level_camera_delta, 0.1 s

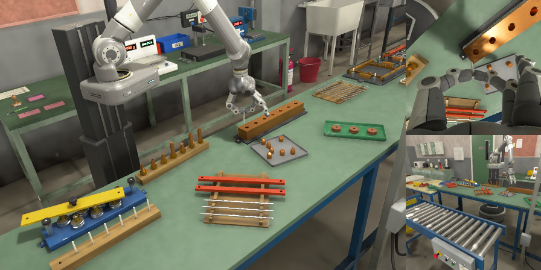R 126 659 1313, 5 100 -1, 100 -5 -1, 0, tips 0 -14 157, 30 97 176, 0 10 159, -30 97 176. Base. Camera 801, -4 50 87, 100 9 0

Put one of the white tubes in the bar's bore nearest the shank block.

R514505516501500499500t500505497i500500500m500492496r500500500 B500500500
